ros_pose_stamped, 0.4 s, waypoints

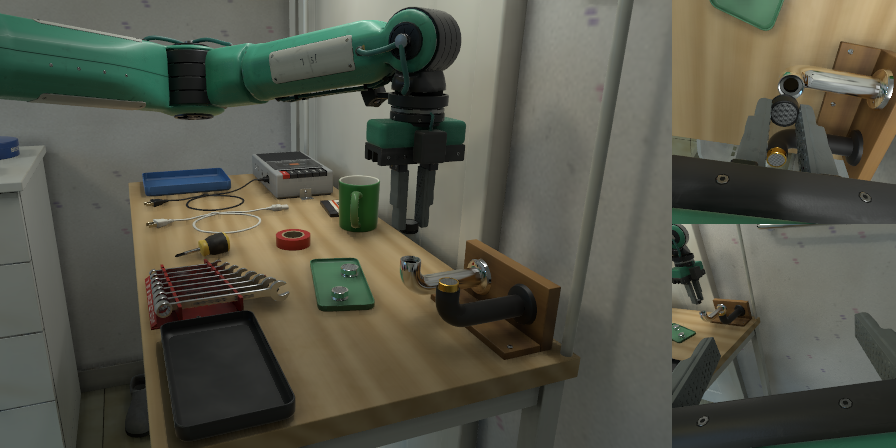R 613 -75 321, 40 91 -7, 92 -39 8, 110. L 539 584 143, 0 -1 -100, 71 71 -1, 21. Camera 718 -47 354, -38 87 -32, 91 41 1
right_pose: {position: {x: 0.6127, y: -0.0752, z: 0.3211}, orientation: {x: -0.595, y: -0.426, z: -0.584, w: 0.350}}
right_gripper: {position: 0.1100}
left_pose: {position: {x: 0.5390, y: 0.5839, z: 0.1434}, orientation: {x: -0.384, y: -0.923, z: 0.005, w: 0.000}}
left_gripper: {position: 0.0207}

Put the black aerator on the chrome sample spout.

right_pose: {position: {x: 0.6131, y: -0.0753, z: 0.3207}, orientation: {x: -0.595, y: -0.426, z: -0.585, w: 0.350}}
left_pose: {position: {x: 0.5410, y: 0.5892, z: 0.1434}, orientation: {x: -0.224, y: -0.974, z: 0.002, w: 0.003}}
left_gripper: {position: 0.0000}
